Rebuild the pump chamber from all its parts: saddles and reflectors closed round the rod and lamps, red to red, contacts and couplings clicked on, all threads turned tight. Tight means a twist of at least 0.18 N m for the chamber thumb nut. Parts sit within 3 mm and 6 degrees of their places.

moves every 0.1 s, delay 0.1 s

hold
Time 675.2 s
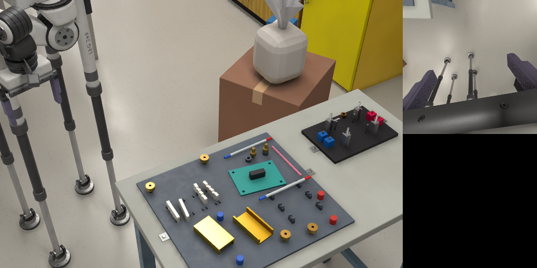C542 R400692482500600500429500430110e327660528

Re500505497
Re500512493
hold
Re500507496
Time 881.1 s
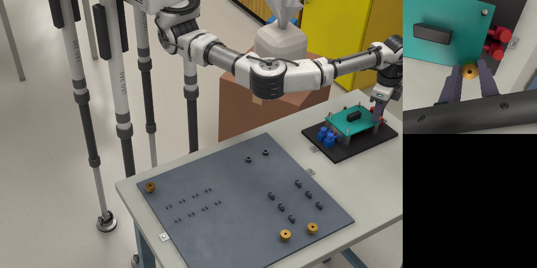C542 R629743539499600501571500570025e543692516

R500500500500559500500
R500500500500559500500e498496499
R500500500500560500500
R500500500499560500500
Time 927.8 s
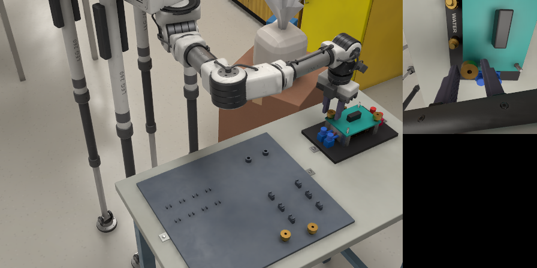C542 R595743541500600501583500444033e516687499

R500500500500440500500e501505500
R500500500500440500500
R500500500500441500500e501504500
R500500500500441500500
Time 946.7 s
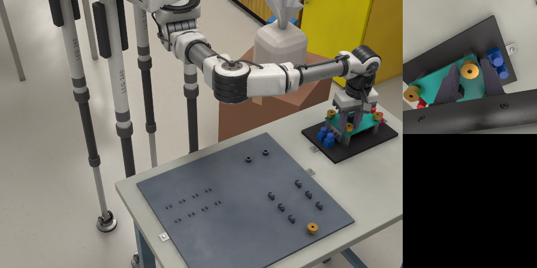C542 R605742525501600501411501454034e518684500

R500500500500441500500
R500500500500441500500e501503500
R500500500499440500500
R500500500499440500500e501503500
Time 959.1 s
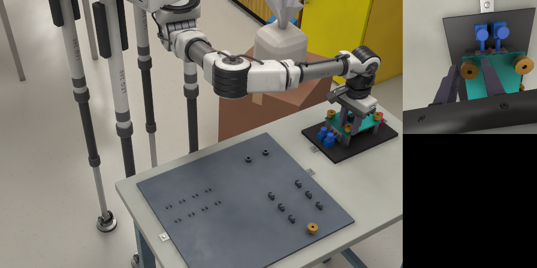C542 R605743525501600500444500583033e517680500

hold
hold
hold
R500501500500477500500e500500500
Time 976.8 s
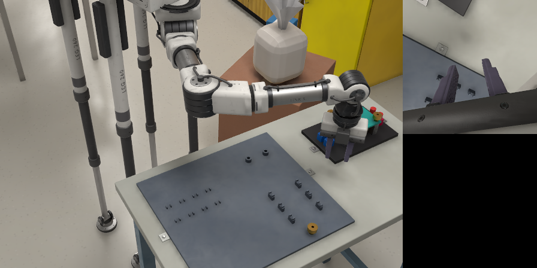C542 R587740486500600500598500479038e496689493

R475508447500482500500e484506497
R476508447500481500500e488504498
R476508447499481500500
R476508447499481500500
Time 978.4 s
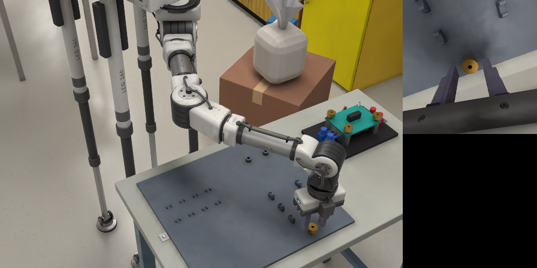C542 R568755445500600500594500534038e491697492

hold
hold
R500500501500500500462
hold
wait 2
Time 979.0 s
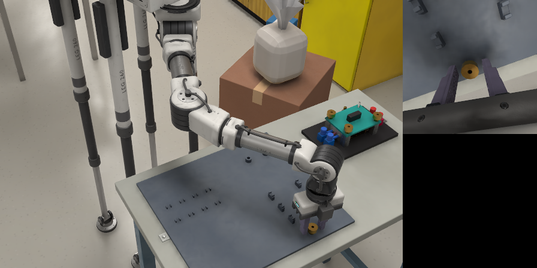C542 R568756445501600501594499534038e491698492

hold
hold
hold
hold
R500486500
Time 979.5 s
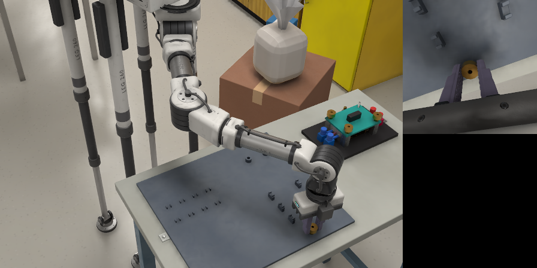C542 R568756445501600501594499534023e491698492

R500472500
R502458504500498500500e502476500
R505455511500496500500
R512465525500490501500
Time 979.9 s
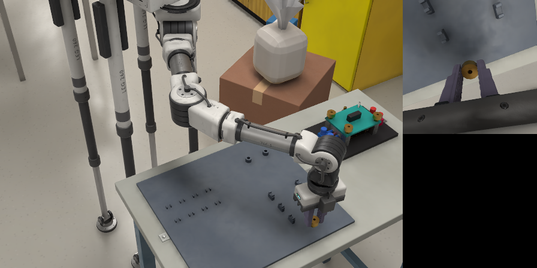C542 R569744446501600501594499535023e491690492

R518481538500485500500
R522493546500482500500
R522496547500482500500e503496501
R522496548501481500500
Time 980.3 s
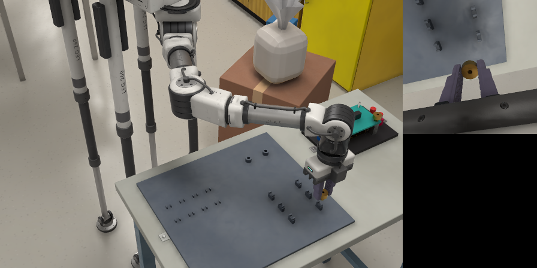C542 R576737461501600500584499554023e492688492

R523496548501481500500
R523497548500482500500
R522497548500482500500e515496503
R522496548500482500500
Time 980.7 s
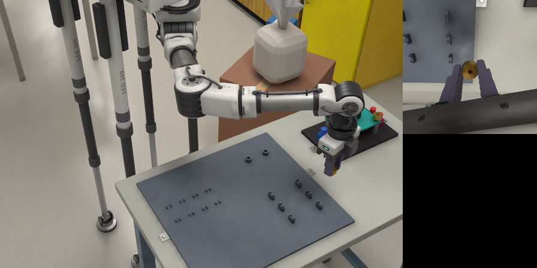C542 R585735481501600500567499574023e497687493

R522496548501482500500
R523497548501482500500
R522497548500481500500e524498506
R522496547500481500500e527494508
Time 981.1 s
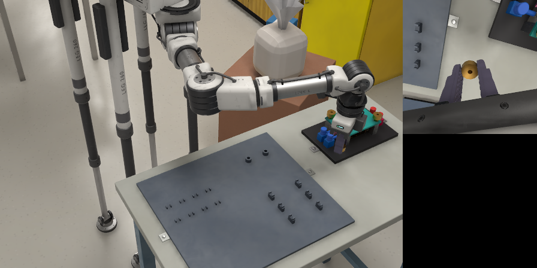C542 R594734500500600501546499589023e506687495

R522496548500482500500e527497509
R522498548500482500500e530500511
R523497548500482500500e531498513
R523496547501482500500e532497515
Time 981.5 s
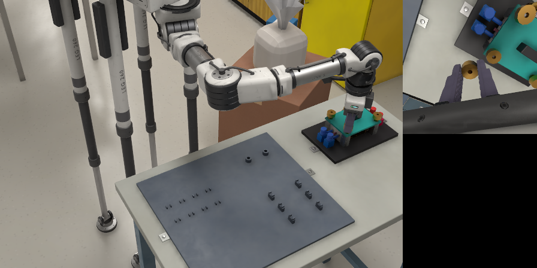C542 R603733520500600500521500598023e518686500

R522496548501482500500e531498516
R522497548500481499500e532498518
R522497548500481499500e532498520
R521499546500482500500e532498522
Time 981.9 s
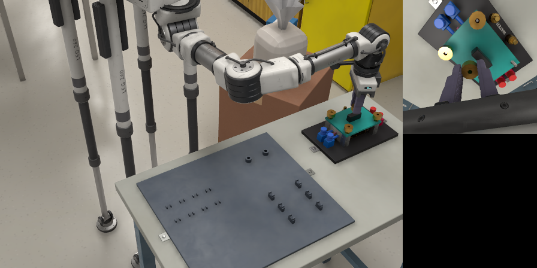C542 R612731539500600501495499600023e531685507

R520503542500483500500
R514511530500487500500
R508518516500492500500
R502514505
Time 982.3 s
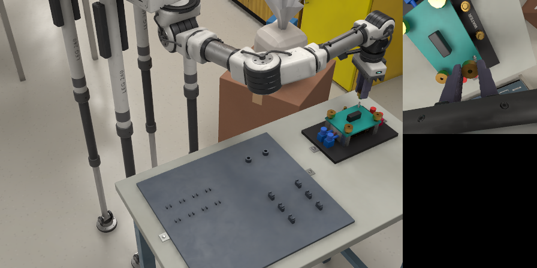C542 R619734554499600500474499597023e540687514

R501506502
hold
hold
hold
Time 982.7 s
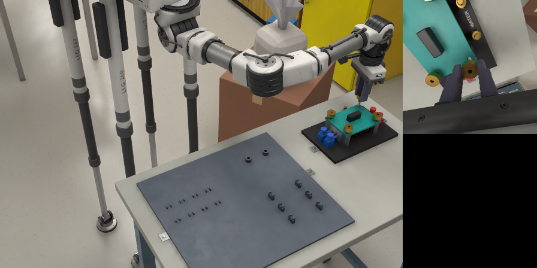C542 R619737555500600501473499596023e540688514

R499502499
R499504499
R499505500
R500505500
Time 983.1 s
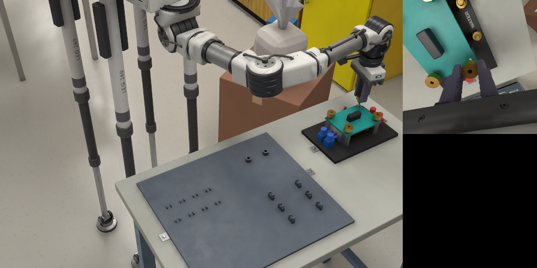C542 R619738555500600501473499596023e540689514

R500505500
R500506500501499500500
R500506500
R499505500500500500500
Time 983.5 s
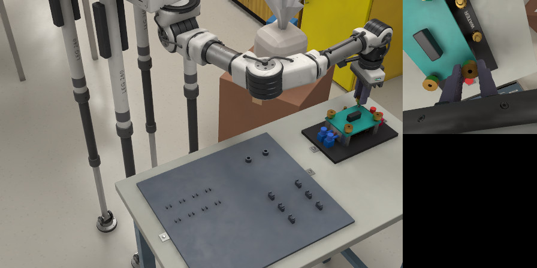C542 R619740555500600501472499596023e540690513

R499505500
R499505500
hold
R500500500500500500500
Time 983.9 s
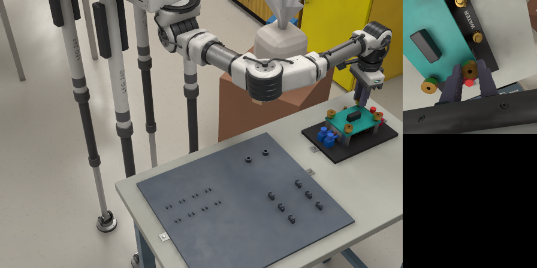C542 R619741555500600501472499596023e540691513

hold
R499500500
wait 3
R499500500500523500506
R499500500500546500500e500498500
R499500500500558500500
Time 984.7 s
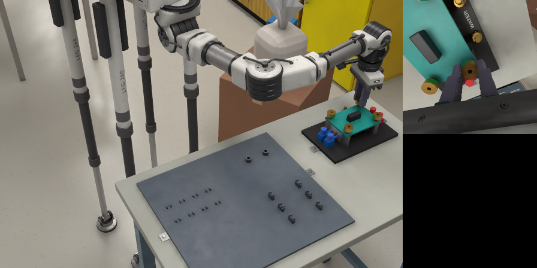C542 R619741555500600501492499600023e540691513

R499500500500559500500e500498500
R499500499500559500500
R499500499500559500500e500497500
R499500499500559500500
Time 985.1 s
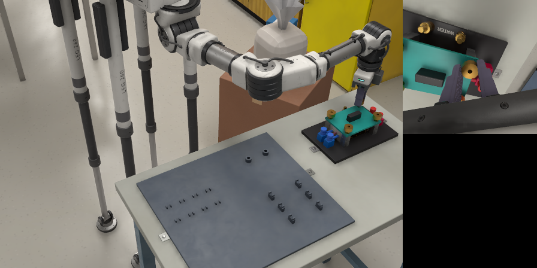C542 R619741555500600501567499574024e540690513

R499500499500559500500e498495499
R499500499500559500500
R498500499500559500500e498494499
R498500499500559500500
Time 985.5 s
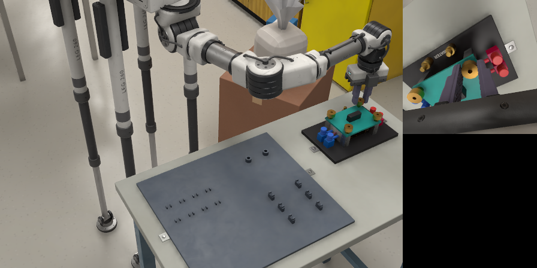C542 R620741555500600500600500501024e540689513

R498500499500559500500
R498500499500560500500e500498500
R498500499500560500500
R497500499500559501500e499494500
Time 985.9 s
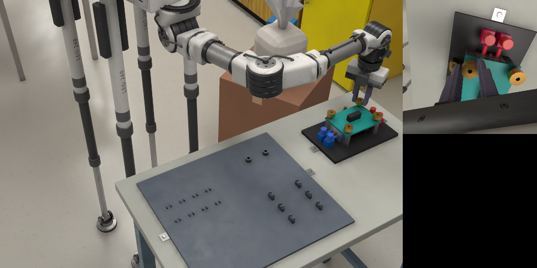C542 R620741555500600500569500427024e540688513

R497500499500559501500
R497500499500559501500e499494500
R497500499500559501500
R497500499500559501500e499495500
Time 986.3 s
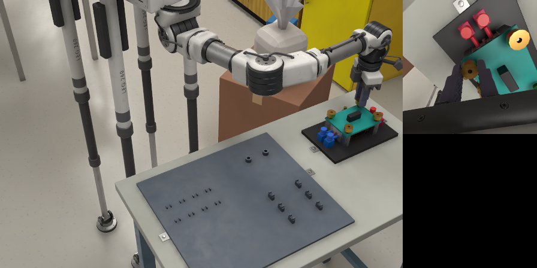C542 R620741555500600500493500400024e540686514

R497500500500559500500
R497500500500559500500e498495499
R497500500501559500500
R497500500501559501500e499494500
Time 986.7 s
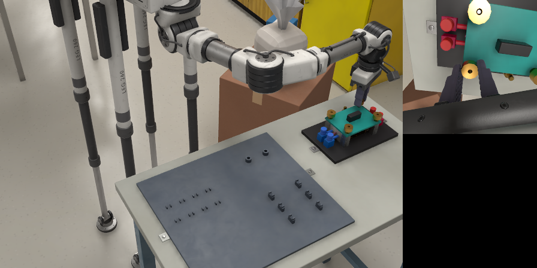C542 R620741555500600500422500437024e540684514

R497500500501559501500
R498500500501559501500e498493500
R498500500500559500510
R498500500500560500500e498492500
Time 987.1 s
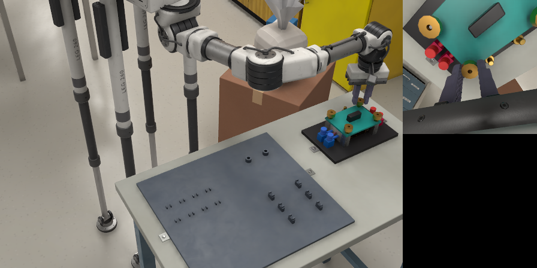C542 R620742555500600501401500514024e539682514

R498500500501556501500
R498500500501536501500
R500499500500515500500
hold
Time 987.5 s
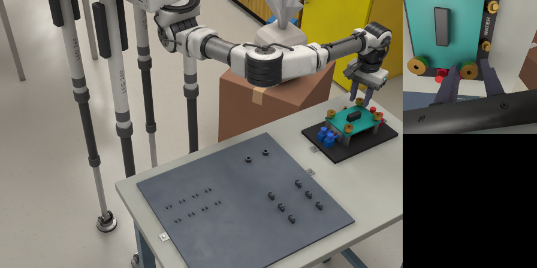C542 R619742555499600501428499570034e539681514

hold
hold
hold
R500500500500476500500e500501500
R500500500500453500500
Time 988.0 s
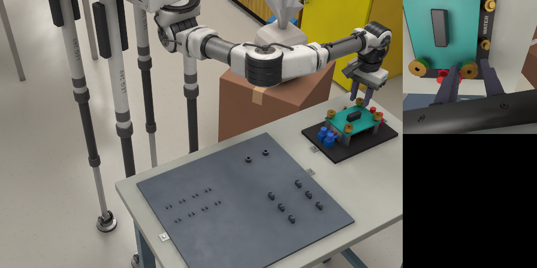C542 R619741555500600501428499569034e539681514

R500500500500442500500e502506500
R500501500500441500500
R500500500500440500500e501504500
R500500500500440500500
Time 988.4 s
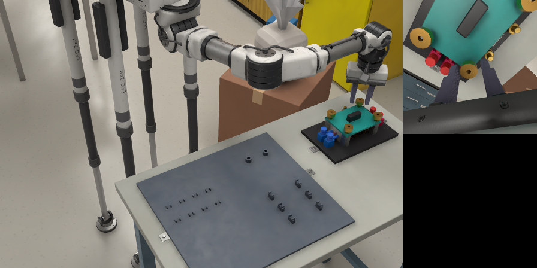C542 R619741555500600501400500495034e539683514

R500500500500441500500e501504500
R500501500500441500500
R500500500500441500500e501504500
R500500500500441500500
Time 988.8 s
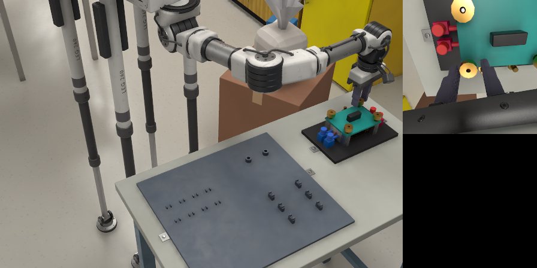C542 R619742555500600501437500423034e539686513

R500500500500440500500e502502501
R500500500500440500500
R500500500499441500500e500502500
R500500500500441500500
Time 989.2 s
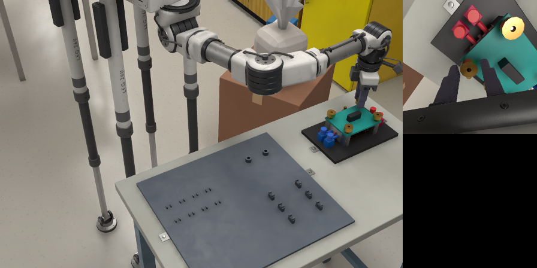C542 R619741555500600501515501401034e539687513

R500500500500441500500e499502499
R500500500500440500500
R500500500499440500500e500501500
R500501500500441500500
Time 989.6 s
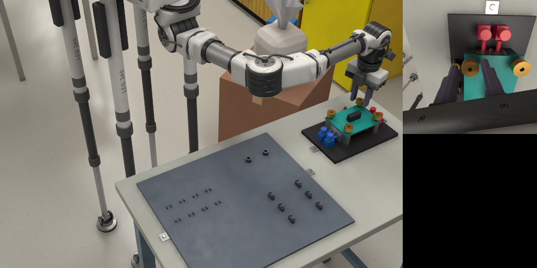C542 R619741555500600500583500445034e539688513

R500500500500441500500e500501500
R500500500500441500500
R500500500500440500500e500501500
R500500500500440500500
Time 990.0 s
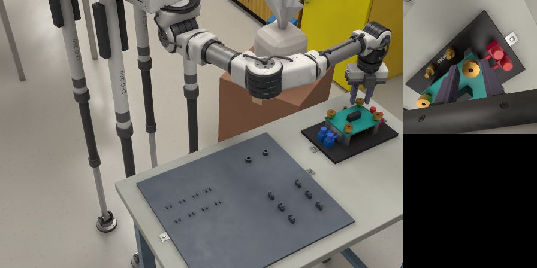C542 R619741555500600501597500524034e539690513

R500500500500441500500
R500500500500441500500e500501500
R500500500500441500500
R500500500500440500486
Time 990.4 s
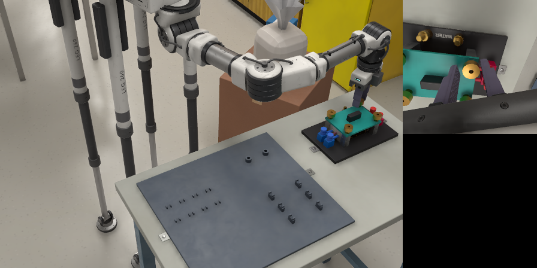C542 R619741555500600501547499588034e540690513

R500500500500440500500e500501500
R500500500500444500500
R500500500500464500500
hold
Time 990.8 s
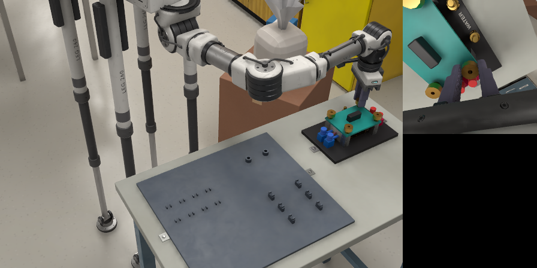C542 R619741555500600501470499595025e540691513

hold
R500500500500500500500
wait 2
R500500500500523500490
R500500500500546500500e500497500
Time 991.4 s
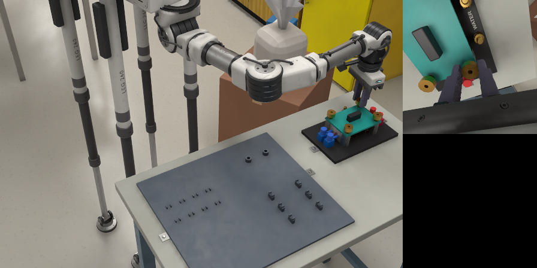C542 R619741555500600501467499594025e540692513

R500500500500559500500
R500500500500559500500e500496500
R500500499500559500500
R500500499500560500500e500497500
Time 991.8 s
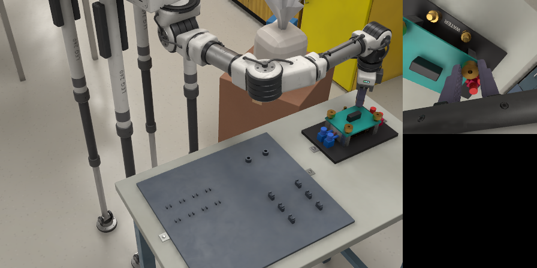C542 R619742555500600501545499590025e540691513

R500500499500560500500
R499500499499560500500e499494500
R499500498500559500500
R499500498500559500500e500496500
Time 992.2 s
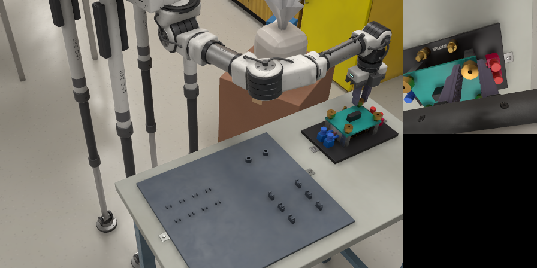C542 R619742556500600501596499527025e540689513

R499500498500560500500
R498500498499560500500e500497500
R498500498499560501500e499495500
R497500498500560501500
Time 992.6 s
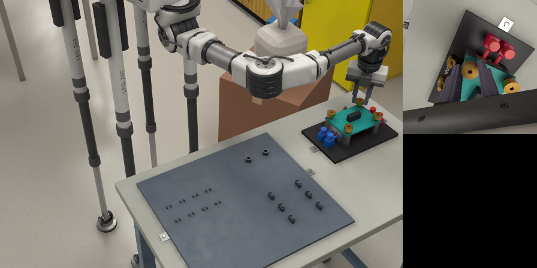C542 R620742556501600501585500447025e540688513

R497500498500560501500e498495499
R497500498500559501500
R496500499500559501500e499494500
R496500499500559501500e499495500
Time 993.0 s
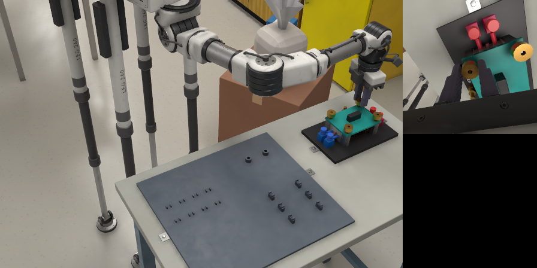C542 R620742555501600500517500401025e540687513

R496500499500560501500e499495500
R496500500500560501500e498497499
R496500500501559501500e500497500
R496500500501559501500e498496499
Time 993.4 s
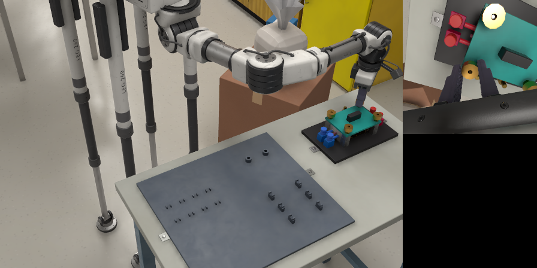C542 R620742555500600500438500422025e540685514

R497500500501559501500e499495500
R497500501501560500500
R497500501501560500500e500496500
R498500501501559500510
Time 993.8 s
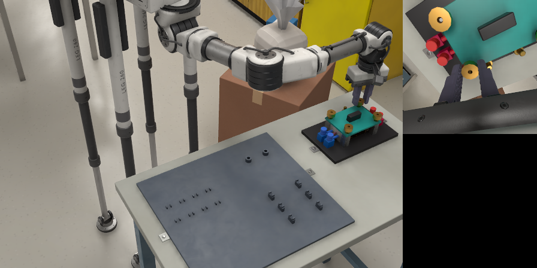C542 R620742555500600500400500494025e539683514

R498500501500559500508e498493500
R498500501500556500500
R499500501500536500500
R499500501501515500500
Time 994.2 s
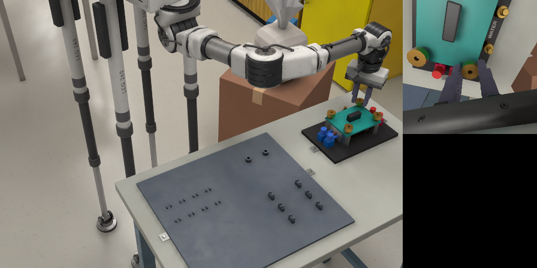C542 R619742555500600500425500566029e539681514

hold
hold
hold
hold
R500500500500476500500e501498501
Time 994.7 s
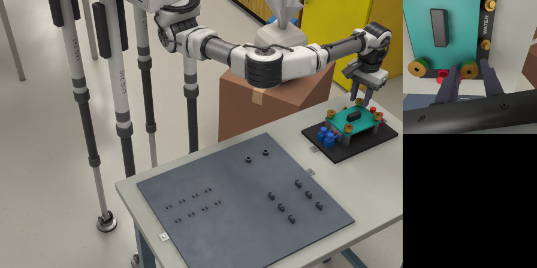C542 R619742555500600501429499570033e539682514

R500500500500453500500
R500500500500442500500
R500500500500441500500e502507500
R500500499499440500500
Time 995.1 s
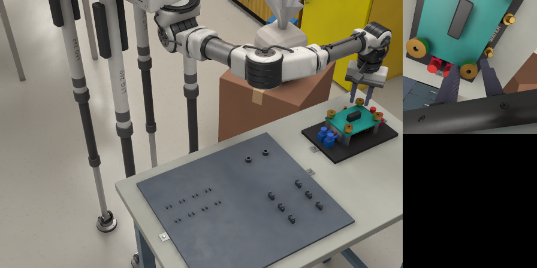C542 R619742555499600501401499516033e539683514

R500499500499440500500e502503501
R500500500500441500500
R500500500500441500500e501504500
R500501500500441500500
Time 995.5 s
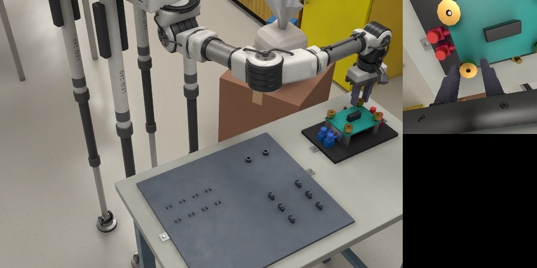C542 R619742555500600501422500438033e539686513

R500500500500440500500e502502501
R500500500500440501500
R500500500500441500500e499502499
R500500500500441500500
